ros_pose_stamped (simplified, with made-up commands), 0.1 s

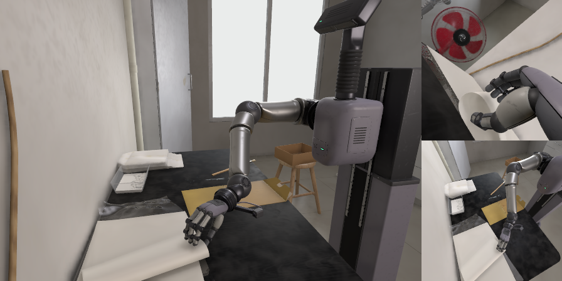R 573 249 40, 50 45 -74, 56 49 67, 37, tips 13 14 104, 18 64 105, 3 64 105, -10 64 102. Camera 635 764 439, -16 -95 -28, -98 17 -1
pose: {position: {x: 0.5732, y: 0.2494, z: 0.0396}, orientation: {x: 0.383, y: 0.852, z: 0.327, w: 0.145}}
gripper: {position: 0.0372}
thumb: {thumb_x: 0.0128, thumb_y: 0.0144, thumb_z: 0.1044}
index: {index_x: 0.0177, index_y: 0.0642, index_z: 0.1055}
middle: {middle_x: 0.0034, middle_y: 0.0641, middle_z: 0.1050}
ring: {ring_x: -0.0104, ring_y: 0.0645, ring_z: 0.1024}

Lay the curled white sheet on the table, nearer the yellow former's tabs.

pose: {position: {x: 0.5831, y: 0.2550, z: 0.0399}, orientation: {x: 0.383, y: 0.851, z: 0.328, w: 0.145}}
gripper: {position: 0.0374}
thumb: {thumb_x: 0.0129, thumb_y: 0.0141, thumb_z: 0.1044}
index: {index_x: 0.0176, index_y: 0.0643, index_z: 0.1055}
middle: {middle_x: 0.0034, middle_y: 0.0635, middle_z: 0.1051}
ring: {ring_x: -0.0105, ring_y: 0.0651, ring_z: 0.1023}
